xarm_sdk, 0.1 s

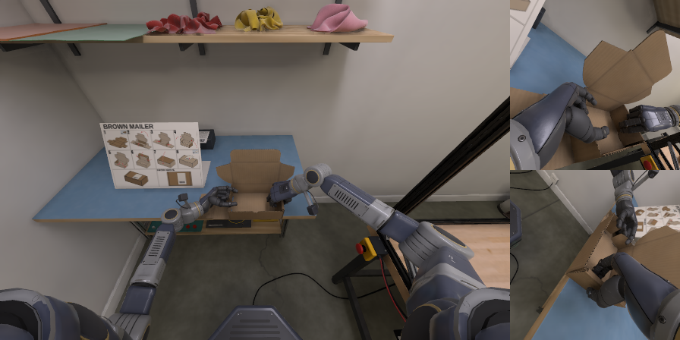R 518 -104 835, 26 -9 -96, -1 100 -9, 17, tips 16 34 123, 24 66 125, 6 65 124, -10 42 58, -22 41 53. L 526 84 865, 1 -99 -16, -100 -1 5, 34, tips 19 -13 125, 17 -80 126, 6 -44 72, -10 -41 65, -21 -39 58. Base. Head 0 45. Camera 113 0 1439, 71 0 -71, 0 -100 0
right.set_servo_cartesian([517.6, -104.4, 835.5, -174.4, 14.8, -178.2])
right.set_gripper_position(146)
right.move_thumb(16.2, 33.6, 123.2)
right.move_index(23.5, 65.5, 124.7)
right.move_middle(6.1, 64.7, 124.4)
right.move_ring(-10.1, 41.8, 58.2)
right.move_little(-21.7, 41.0, 52.9)
left.set_servo_cartesian([525.9, 84.1, 865.5, 164.3, -80.4, -73.6])
left.set_gripper_position(297)
left.move_thumb(19.4, -13.1, 124.8)
left.move_index(16.8, -79.6, 126.1)
left.move_middle(6.2, -43.8, 72.4)
left.move_ring(-9.8, -40.8, 64.5)
left.move_little(-21.4, -39.2, 58.3)
base.move(0.0, 0.0, 0.0)
head.move(-0.1, 45.1)

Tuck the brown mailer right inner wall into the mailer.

right.set_servo_cartesian([518.5, -106.7, 834.9, -173.9, 14.7, -178.1])
right.set_gripper_position(0)
right.move_thumb(18.2, 64.6, 108.2)
right.move_index(21.7, 53.2, 120.8)
right.move_middle(5.9, 49.5, 118.6)
right.move_ring(-10.3, 41.9, 58.2)
right.move_little(-21.2, 41.0, 52.7)
left.set_servo_cartesian([526.3, 84.2, 859.5, 160.9, -80.4, -70.2])
left.set_gripper_position(318)
left.move_thumb(14.9, -12.2, 124.4)
left.move_index(14.9, -81.8, 125.9)
left.move_middle(6.2, -44.0, 71.9)
left.move_ring(-9.8, -40.8, 64.8)
left.move_little(-21.1, -39.2, 58.3)
base.move(-0.1, 0.0, 0.0)
head.move(-0.2, 45.0)
